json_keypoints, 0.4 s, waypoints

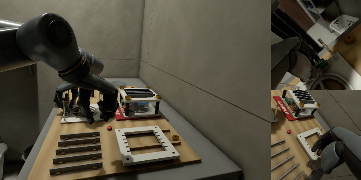R 617 -190 969, 0 0 -100, 90 43 0, 21, tips 17 28 123, 25 66 125, 6 66 124, -13 40 67. L 497 129 869, -6 1 -100, 99 -10 -6, 15, tips 17 -32 124, 25 -64 125, 6 -63 125, -14 -43 57. Base. Camera 602 -574 1171, 27 91 -31, 96 -26 7
{"right": {"points": [617.5, -190.2, 1089.2, 598.6, -199.2, 969.2, 635.9, -181.3, 969.1], "thumb": [17.0, 28.0, 123.4], "index": [25.2, 65.7, 124.6], "middle": [5.6, 66.0, 124.2], "ring": [-13.1, 40.2, 66.8]}, "left": {"points": [503.7, 127.2, 988.9, 514.3, 126.9, 868.1, 479.5, 130.4, 870.1], "thumb": [16.8, -31.9, 123.7], "index": [25.1, -64.3, 124.6], "middle": [5.6, -62.6, 124.9], "ring": [-13.5, -42.6, 57.1]}, "base": [0.0, 0.0, 0.000]}

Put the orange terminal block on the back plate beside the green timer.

{"right": {"points": [617.3, -190.1, 1089.4, 598.5, -199.1, 969.4, 635.6, -181.3, 969.4], "thumb": [17.0, 27.7, 123.4], "index": [25.1, 65.9, 124.7], "middle": [5.6, 65.4, 124.5], "ring": [-13.1, 40.7, 66.6]}, "left": {"points": [505.7, 130.1, 1024.9, 518.7, 130.4, 903.9, 479.1, 131.7, 906.2], "thumb": [16.8, -28.4, 123.7], "index": [25.1, -65.2, 124.6], "middle": [5.6, -65.3, 124.9], "ring": [-13.4, -40.9, 65.3]}}
